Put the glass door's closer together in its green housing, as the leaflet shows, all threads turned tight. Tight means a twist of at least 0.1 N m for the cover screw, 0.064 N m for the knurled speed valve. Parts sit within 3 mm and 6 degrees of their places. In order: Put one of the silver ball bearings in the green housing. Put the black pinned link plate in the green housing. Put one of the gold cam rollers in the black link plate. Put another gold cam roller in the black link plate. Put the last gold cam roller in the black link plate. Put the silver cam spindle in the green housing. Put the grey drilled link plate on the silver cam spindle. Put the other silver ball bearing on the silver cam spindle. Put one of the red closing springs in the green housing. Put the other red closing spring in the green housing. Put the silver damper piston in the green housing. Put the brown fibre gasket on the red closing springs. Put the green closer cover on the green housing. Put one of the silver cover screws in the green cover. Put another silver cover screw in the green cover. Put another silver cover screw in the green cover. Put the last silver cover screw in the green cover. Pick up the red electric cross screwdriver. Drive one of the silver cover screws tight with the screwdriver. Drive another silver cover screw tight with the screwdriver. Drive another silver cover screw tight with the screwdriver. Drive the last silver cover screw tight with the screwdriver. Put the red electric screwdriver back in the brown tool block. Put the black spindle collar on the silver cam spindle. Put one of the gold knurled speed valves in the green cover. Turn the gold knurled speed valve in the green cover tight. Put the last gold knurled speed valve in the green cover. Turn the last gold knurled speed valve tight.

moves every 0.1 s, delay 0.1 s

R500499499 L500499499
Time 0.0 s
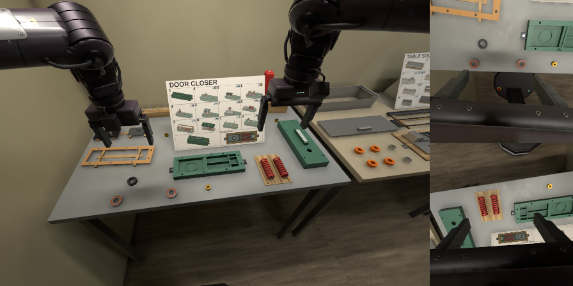C545 R545572340500600500400500493110e590499280 L438586340500600500600500507110e403504274 E495544

R500497499 L500497499
R500492498e498493502 L500492498e502493503
R500485498e499485502 L500485498e501485503
R500478498e498479502 L500478498e502480503
R500474498e496478502 L500474498e503478502
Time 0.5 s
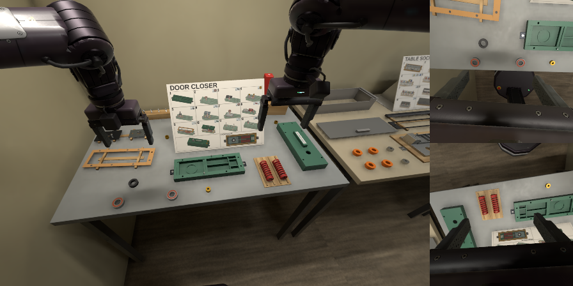C545 R545572340500600500400500493110e590500279 L438585339500600500600500507110e403506273 E495545

R500474499e496478502 L500474499e503478502
R500477499e496478502 L500477499e503479503
R500480499e497480502 L500480499e502480503
R500479499e497480503 L500479499e502481503
R500479499e498480503 L500479499e502480503
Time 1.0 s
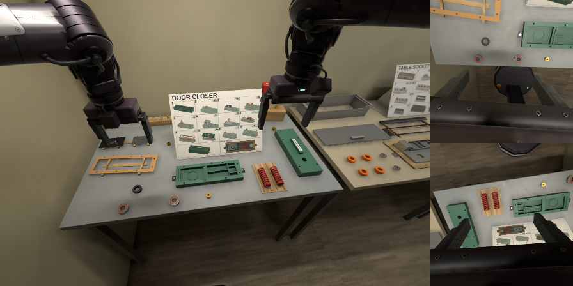C545 R545570340500600500400500493110e590499279 L438584339500600500600500507110e403505273 E495544

R500479498e498480503 L500479498e502480503
R500479498e498480502 L500479498e502480502
R500482498e498481503 L500482499e502481503
R500488499e499485504 L500488499e501485504
hold
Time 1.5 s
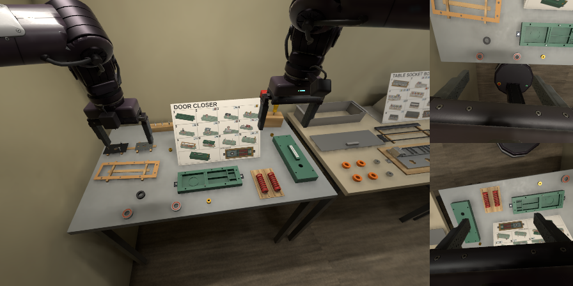C545 R545571340500600500400500493110e590500279 L438585340500600500600500507110e403505273 E495544

L500499499
hold
hold
hold
R512506499500496500500e502498497 L504511496501502500460
